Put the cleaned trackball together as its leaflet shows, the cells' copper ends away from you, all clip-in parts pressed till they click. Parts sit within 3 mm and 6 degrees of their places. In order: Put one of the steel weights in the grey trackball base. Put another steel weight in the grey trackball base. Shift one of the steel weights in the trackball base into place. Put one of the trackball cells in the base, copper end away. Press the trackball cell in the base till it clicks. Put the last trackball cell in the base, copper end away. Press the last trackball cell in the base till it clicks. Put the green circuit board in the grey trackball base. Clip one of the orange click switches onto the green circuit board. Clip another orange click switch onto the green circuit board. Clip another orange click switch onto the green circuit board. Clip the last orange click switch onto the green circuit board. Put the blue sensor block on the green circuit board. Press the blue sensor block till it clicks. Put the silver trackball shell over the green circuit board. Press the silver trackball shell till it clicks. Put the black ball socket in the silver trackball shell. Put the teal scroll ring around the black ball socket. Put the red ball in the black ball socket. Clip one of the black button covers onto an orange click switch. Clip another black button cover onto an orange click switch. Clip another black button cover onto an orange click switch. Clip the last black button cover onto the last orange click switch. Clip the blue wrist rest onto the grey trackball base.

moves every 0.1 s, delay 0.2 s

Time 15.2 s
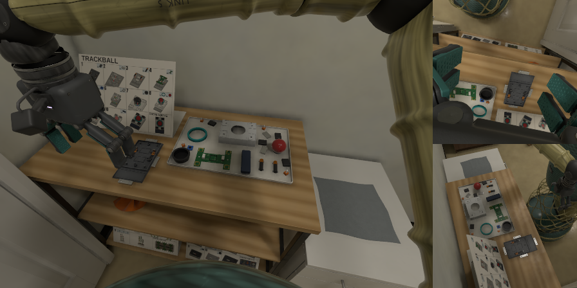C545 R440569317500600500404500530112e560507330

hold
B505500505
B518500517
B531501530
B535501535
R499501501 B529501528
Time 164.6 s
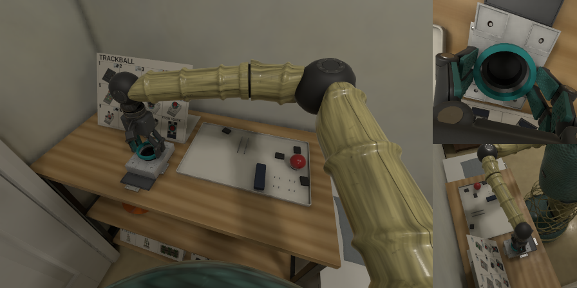C545 R437625374501600501405501530082e553553348

R501509500
R501510500
R500508500
R500504500
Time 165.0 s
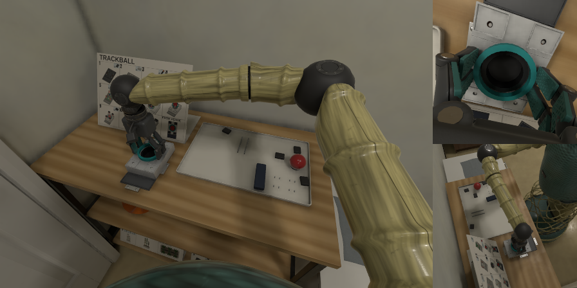C545 R437628374501600500405501530082e553554349

hold
hold
R500500500
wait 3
R500500500500500500510
R500500500500500500505
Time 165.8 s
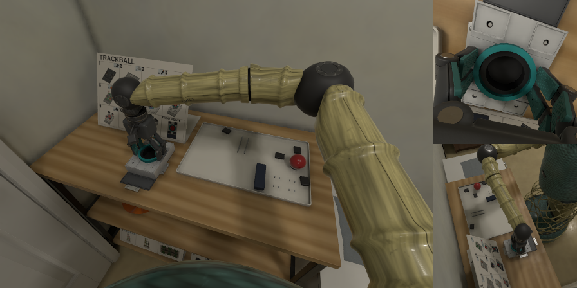C545 R437629374501600500405501530082e553555349

hold
hold
R500497500
R500490500
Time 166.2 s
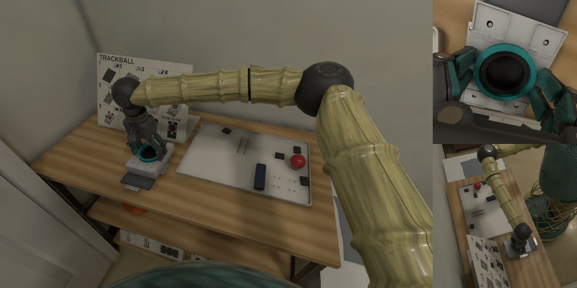C545 R437629374501600500405501530087e553555349

R503480500
R511469499
R523466498500500500478
R538472498
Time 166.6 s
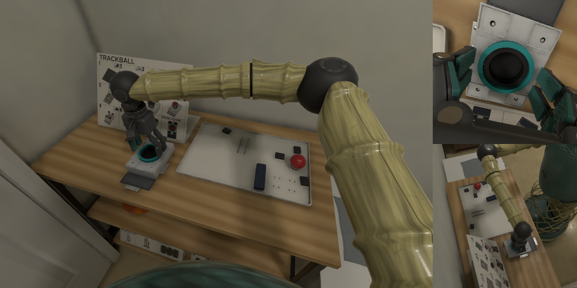C545 R439621374501600500405501530087e556550348

R548484497
R553494497
R555499497
R556500497
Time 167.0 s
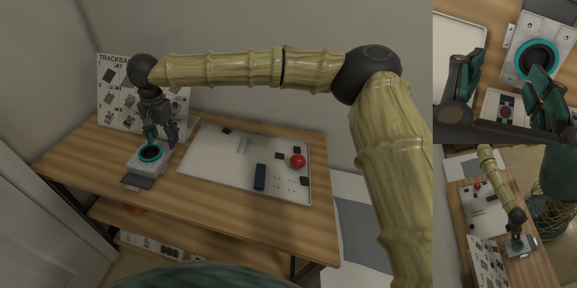C545 R455613373501600501405500530065e569545345

R556500497
R556501497e552504483
R556501496
R556501496
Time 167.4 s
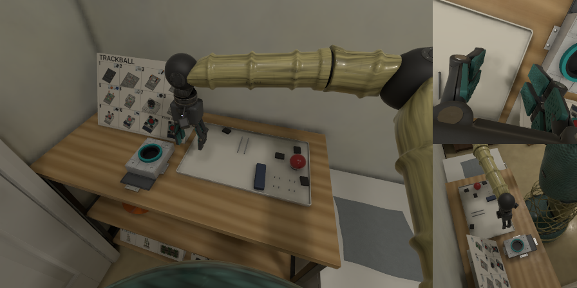C545 R478613372500600501405500530065e591545340

R555500497
R555500497
R555501497e545505473
R556501497e544506471
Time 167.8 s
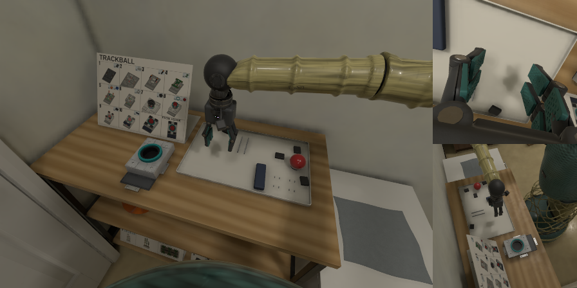C545 R505613370500600501405500530065e618546327

R555500497e543506469
R554499497e540505468
R555500497
R555501497
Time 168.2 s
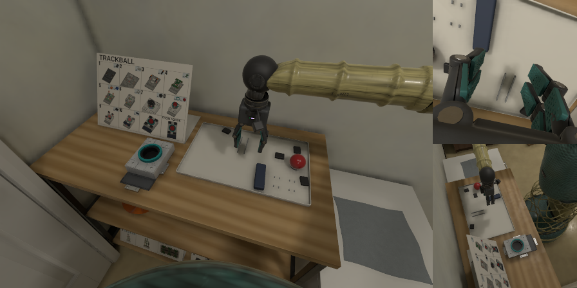C545 R526613369500600501405500530065e632548317

R555501497
R554501497e532508464
R551503497e530511465
R544508498
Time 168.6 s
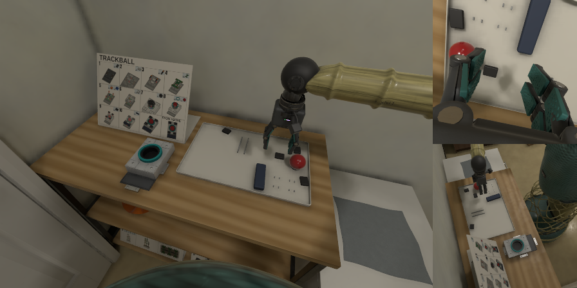C545 R550613367501600501405500530065e648550302

R533512499
R518513499
R507511499
R502506500
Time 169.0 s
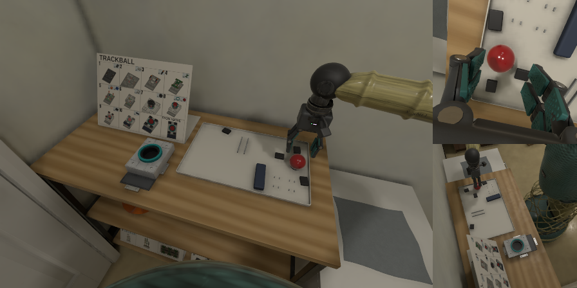C545 R567617366500600500405500530065e658554289

hold
hold
R499507500
R499515499
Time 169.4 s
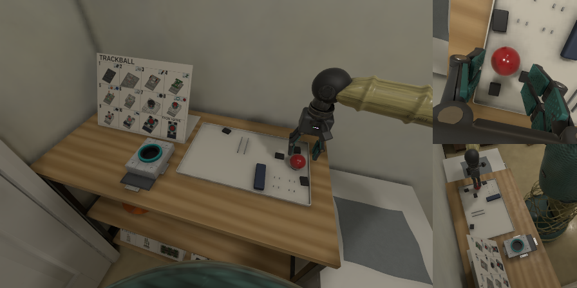C545 R568619366501600500405501530065e659556287

R499521499
R499522499
R499518500
R499512500
